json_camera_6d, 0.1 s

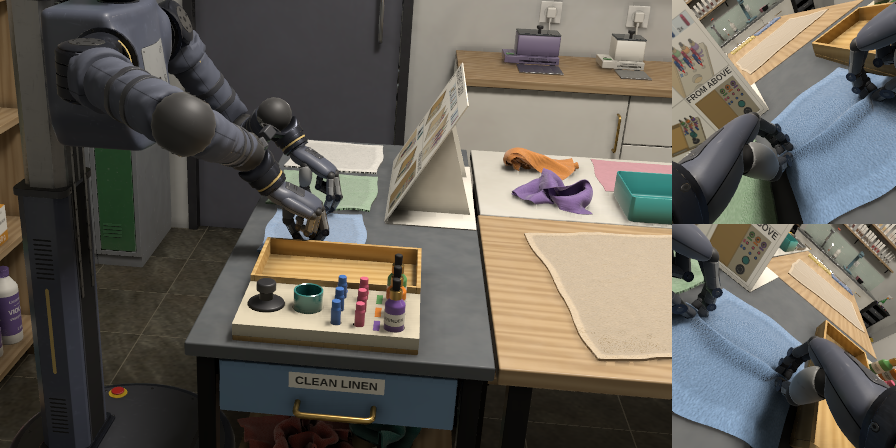R -61 35 1692, 1 90 44, 100 0 -2, 2, tips 16 42 122, 23 59 125, 6 58 123, -10 43 56, -22 41 51. L -38 -30 1849, -3 97 23, -97 -8 24, 1, tips 17 -43 122, 24 -58 124, 6 -60 125, -10 -43 56, -22 -41 51. Base. Camera 689, 4 -93 -38
{"right": {"position": [-0.061, 0.035, 1.692], "rotation": [0.017, -0.442, 0.897, 1.000, -0.001, -0.019], "gripper": 0.002, "thumb": [0.016, 0.042, 0.122], "index": [0.023, 0.059, 0.125], "middle": [0.006, 0.058, 0.123], "ring": [-0.010, 0.043, 0.056], "little": [-0.022, 0.041, 0.051]}, "left": {"position": [-0.038, -0.030, 1.849], "rotation": [-0.250, 0.215, -0.944, -0.968, -0.081, 0.238], "gripper": 0.001, "thumb": [0.017, -0.043, 0.122], "index": [0.024, -0.058, 0.124], "middle": [0.006, -0.060, 0.125], "ring": [-0.010, -0.043, 0.056], "little": [-0.022, -0.041, 0.051]}, "base": [0.000, 0.000, 0.000]}

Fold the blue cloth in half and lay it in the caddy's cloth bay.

{"right": {"position": [-0.061, 0.036, 1.692], "rotation": [0.017, -0.443, 0.897, 1.000, 0.000, -0.019], "gripper": 0.000, "thumb": [0.017, 0.056, 0.117], "index": [0.022, 0.050, 0.122], "middle": [0.006, 0.051, 0.120], "ring": [-0.011, 0.043, 0.056], "little": [-0.021, 0.041, 0.052]}, "left": {"position": [-0.039, -0.027, 1.849], "rotation": [-0.250, 0.214, -0.944, -0.968, -0.087, 0.237], "gripper": 0.000, "thumb": [0.018, -0.056, 0.117], "index": [0.022, -0.050, 0.122], "middle": [0.005, -0.050, 0.121], "ring": [-0.010, -0.042, 0.056], "little": [-0.022, -0.041, 0.051]}, "base": [0.000, 0.000, 0.000]}
